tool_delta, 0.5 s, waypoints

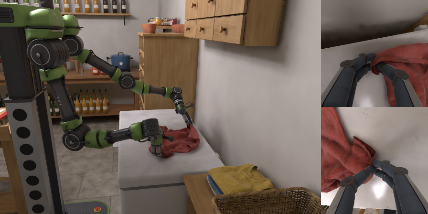R -3 593 1027, 8 95 30, -22 31 -93, 0, tips 0 -5 146, 12 5 147, -12 6 147. L 197 598 1390, 46 85 -28, -20 -20 -96, 0, tips 0 5 146, 12 -6 147, -12 -4 147. Base. Camera 1484, 0 32 95, 100 -1 0

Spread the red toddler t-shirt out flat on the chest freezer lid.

R479530494502506517500t500529481i500475486m500478488 L500500500500500500501t500470480i500522487m500524487 B500500500
